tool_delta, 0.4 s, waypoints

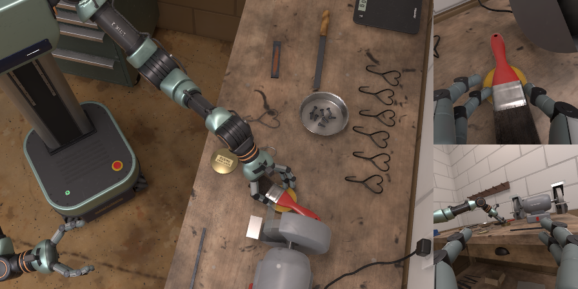R -377 1317 295, 94 -28 18, 23 14 -96, 104, tips 0 -61 145, 12 60 146, -12 59 147. L 149 1341 450, 54 70 -47, -75 14 -65, 57, tips 0 37 147, 12 -45 147, -12 -30 150. Camera 1386, -2 91 41, 100 2 0

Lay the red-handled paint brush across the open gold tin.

R500500500500500500501t500500500i500500500 L528494457500500500522t500509499i500491500m500484496
